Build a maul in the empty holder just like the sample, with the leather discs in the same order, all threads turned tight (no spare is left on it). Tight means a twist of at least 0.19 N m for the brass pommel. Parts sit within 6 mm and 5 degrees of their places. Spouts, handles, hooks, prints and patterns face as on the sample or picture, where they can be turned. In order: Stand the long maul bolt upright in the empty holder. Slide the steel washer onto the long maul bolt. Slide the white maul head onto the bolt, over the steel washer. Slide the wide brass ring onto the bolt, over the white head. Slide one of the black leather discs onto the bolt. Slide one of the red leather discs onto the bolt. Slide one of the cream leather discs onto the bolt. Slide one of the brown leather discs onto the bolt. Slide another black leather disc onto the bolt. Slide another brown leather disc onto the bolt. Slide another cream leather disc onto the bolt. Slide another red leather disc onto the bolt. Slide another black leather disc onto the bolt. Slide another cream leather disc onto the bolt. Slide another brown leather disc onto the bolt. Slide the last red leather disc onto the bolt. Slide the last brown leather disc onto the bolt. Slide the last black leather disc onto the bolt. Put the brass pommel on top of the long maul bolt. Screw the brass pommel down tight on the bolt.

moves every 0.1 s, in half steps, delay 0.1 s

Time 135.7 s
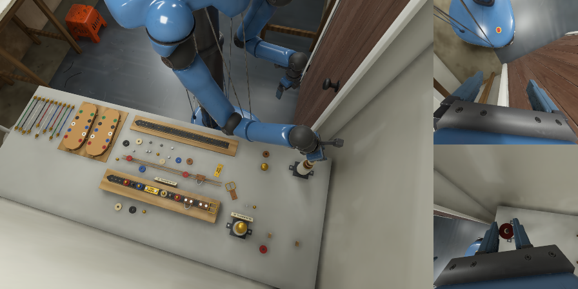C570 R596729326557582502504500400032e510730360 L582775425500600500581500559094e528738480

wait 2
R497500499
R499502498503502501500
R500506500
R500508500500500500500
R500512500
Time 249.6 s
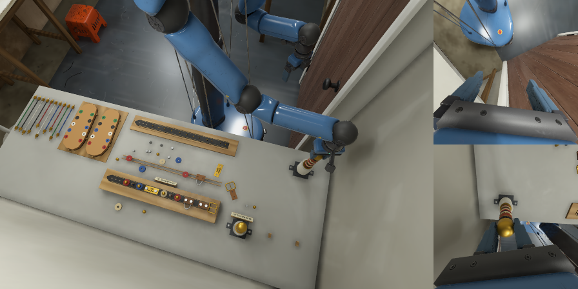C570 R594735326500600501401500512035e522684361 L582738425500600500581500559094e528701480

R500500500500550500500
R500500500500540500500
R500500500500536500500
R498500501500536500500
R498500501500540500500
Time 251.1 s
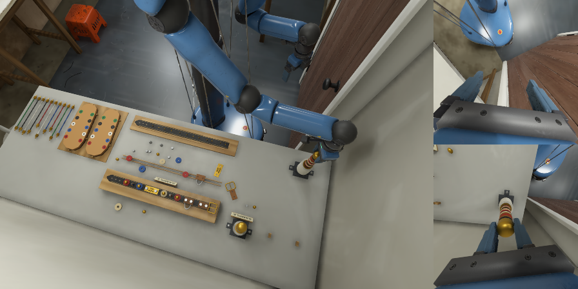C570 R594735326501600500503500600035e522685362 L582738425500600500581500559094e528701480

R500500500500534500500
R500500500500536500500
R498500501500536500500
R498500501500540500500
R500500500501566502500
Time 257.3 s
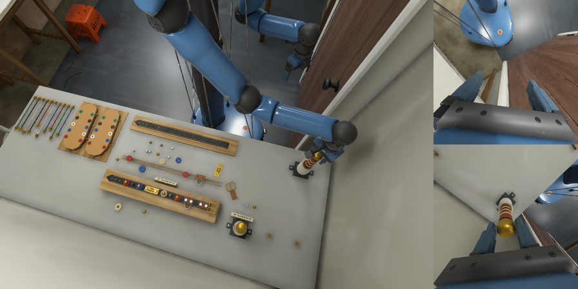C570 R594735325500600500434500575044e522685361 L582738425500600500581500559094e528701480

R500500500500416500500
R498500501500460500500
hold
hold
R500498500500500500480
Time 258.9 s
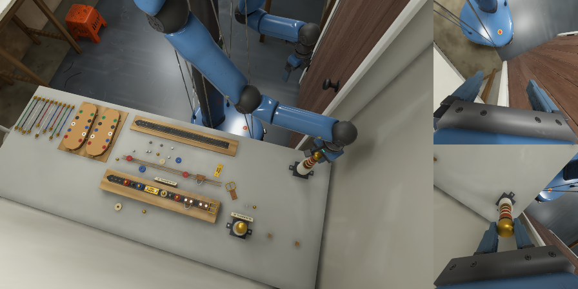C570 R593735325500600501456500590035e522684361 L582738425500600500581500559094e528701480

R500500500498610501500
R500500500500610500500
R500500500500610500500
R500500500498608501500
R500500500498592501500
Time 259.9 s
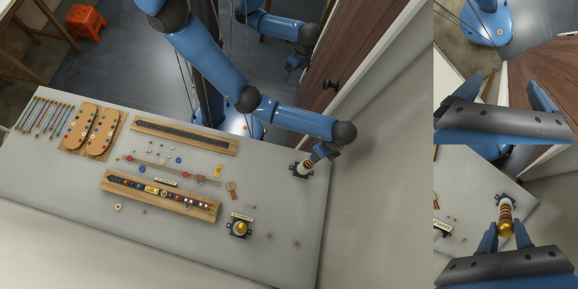C570 R594736326501600500590500544035e522685362 L582738425500600500581500559094e528701480

R497500499500552500500
R497500499500582500500
R498500501501602502500
R500500500501608502500
R500500500500478500500
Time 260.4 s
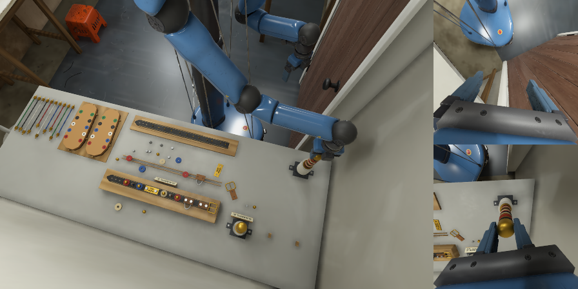C570 R594736325500600500597499476035e522685362 L582738425500600500581500559094e528701480

hold
hold
hold
hold
R500500500500514500500
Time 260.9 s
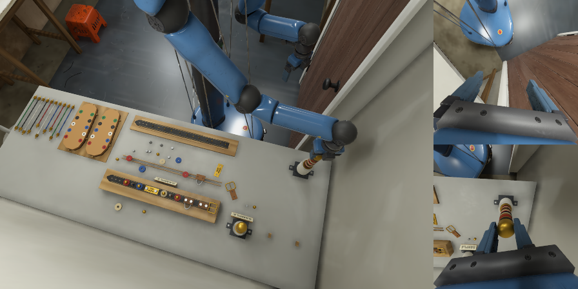C570 R593736326500600500600500495035e522685362 L582738425500600500581500559094e528701480

R500500500500530500500
R500500500500536500500
R500500500500536500500
R500500500500538500500
R500500500500496500500
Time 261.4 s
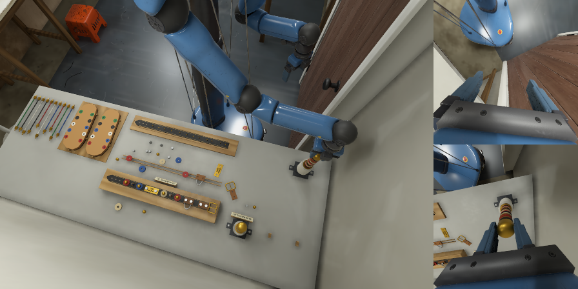C570 R594736326500600500596500472035e522684362 L582738425500600500581500559094e528701480

hold
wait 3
R500500500500500500525
hold
hold
hold
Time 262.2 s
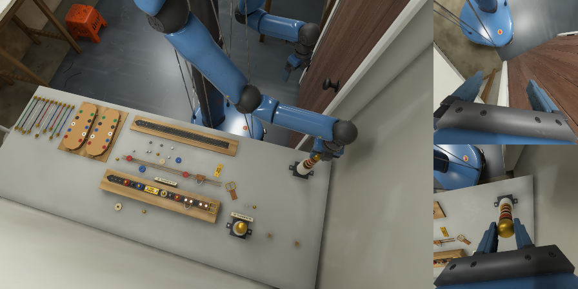C570 R594736326500600500596500473035e523684361 L582738425500600500581500559094e528701480

hold
hold
R500498500
R500488500
R500474500
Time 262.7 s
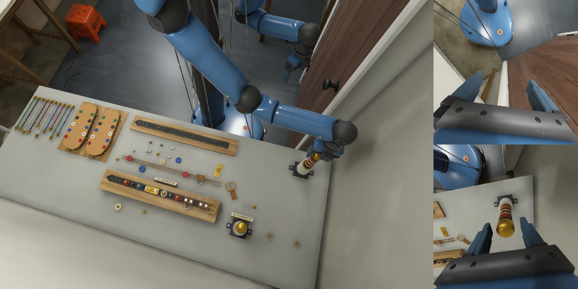C570 R594735325500600500596500473060e523684361 L582738425500600500581500559094e528701480

R502458504502500499500
R503450510504500498500
R511466532508500498500
R521488558513500496500
R528502582518500496500
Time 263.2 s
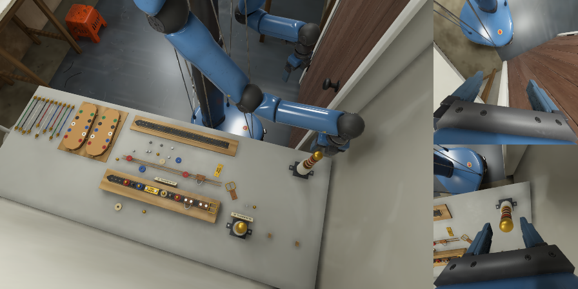C570 R595726331501600504596500473060e524683362 L582738425500600500581500559094e528701480

R529508597520500495500
R527510598522500494500
R525510588519500493500
R520506564513500496500
R512504539510500497500
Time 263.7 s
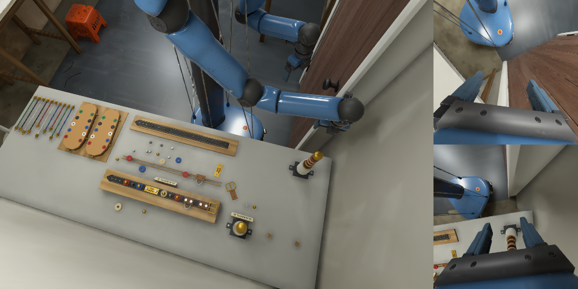C570 R602728355506597522596500473060e525685368 L582738425500600500581500559094e528701480

R506502517
hold
R500500500
hold
hold
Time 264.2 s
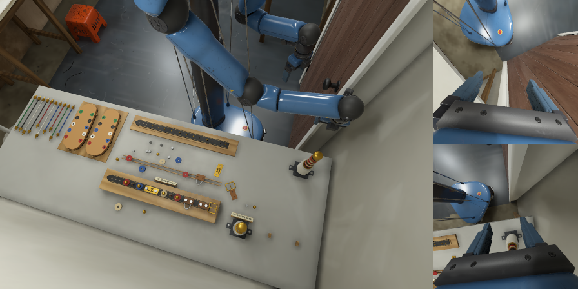C570 R604729358507597525596500473060e525685370 L582738425500600500581500559094e528701480

hold
hold
hold
hold
hold
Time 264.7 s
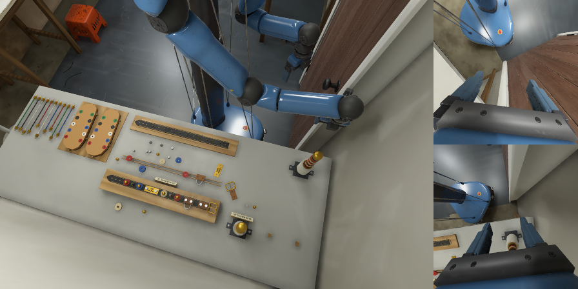C570 R604729359507597525596500473060e525685370 L582738425500600500581500559094e528701480

done
